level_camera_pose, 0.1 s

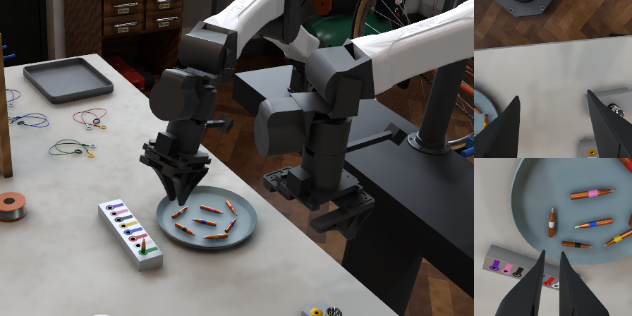R -30 637 907, -22 93 -28, 81 2 -58, 17. L 206 573 795, 4 100 5, 58 1 -81, 75. Camera 686, 6 52 85, 99 -11 0
R493659477478593472581502442017 L551643449504600505558501419075

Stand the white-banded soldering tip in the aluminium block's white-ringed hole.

R493663480484596476582500443017
